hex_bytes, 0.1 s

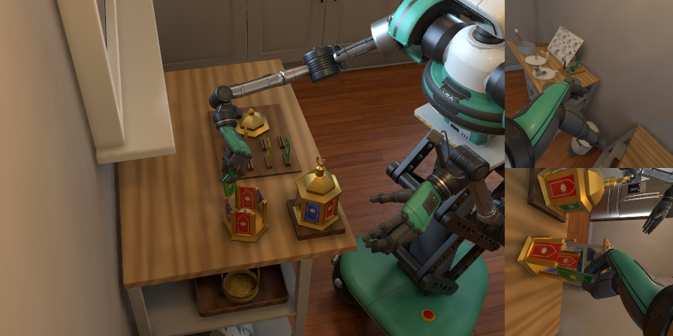R -72 1120 1116, -37 73 -57, 84 1 -54, 0, tips 15 39 124, 24 53 125, 6 52 126, -10 42 56, -22 41 51. L 241 906 783, -79 58 19, 25 3 97, 96, tips 15 12 123, 21 -106 124, 4 -106 125, -13 -107 122, -28 -104 102. Base. Camera 1298, 0 70 72, 100 1 0

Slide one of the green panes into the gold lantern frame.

81D7FD7F08107AA7F6FFF800800800800800800800800800800800800800800800800800800800800800000800800800800800800800800800800800800800800800800800800
